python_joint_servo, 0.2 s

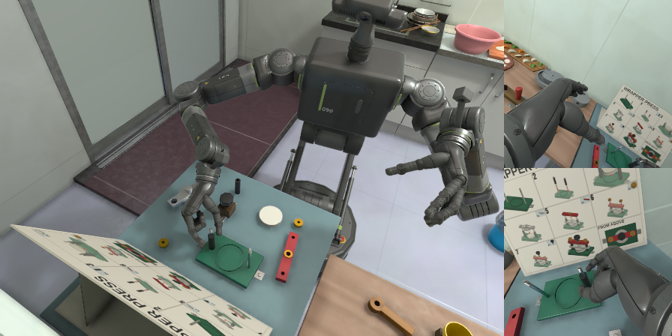R joints 63 58 -58 107 34 -48 109, 626 -233 843, 43 62 -66, 82 -57 0, 21, tips 15 22 124, 15 72 126, 6 45 71, -10 40 63, -22 40 57. L joints 63 35 -16 131 37 -89 102, 534 157 1095, 55 -73 -40, -82 -57 -9, 96, tips 15 12 123, 21 -106 124, 4 -106 125, -13 -107 122, -28 -104 102. Torso joints 177. Camera 998 -26 1515, -68 -20 -71, -34 94 6
right.servo_j([1.100, 1.018, -1.019, 1.869, 0.591, -0.831, 1.903])
right.gripper.move(0.021)
right.move_thumb(0.015, 0.022, 0.124)
right.move_index(0.015, 0.072, 0.126)
right.move_middle(0.006, 0.045, 0.071)
right.move_ring(-0.010, 0.040, 0.063)
right.move_little(-0.022, 0.040, 0.057)
left.servo_j([1.094, 0.616, -0.280, 2.292, 0.638, -1.561, 1.773])
left.gripper.move(0.096)
left.move_thumb(0.015, 0.012, 0.123)
left.move_index(0.021, -0.106, 0.124)
left.move_middle(0.004, -0.106, 0.125)
left.move_ring(-0.013, -0.107, 0.122)
left.move_little(-0.028, -0.104, 0.102)
torso.move(0.177)

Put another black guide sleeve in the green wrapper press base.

right.servo_j([1.112, 1.042, -1.012, 1.889, 0.619, -0.841, 1.894])
right.gripper.move(0.022)
right.move_index(0.015, 0.071, 0.125)
right.move_middle(0.006, 0.045, 0.073)
right.move_ring(-0.010, 0.040, 0.065)
right.move_little(-0.022, 0.040, 0.058)
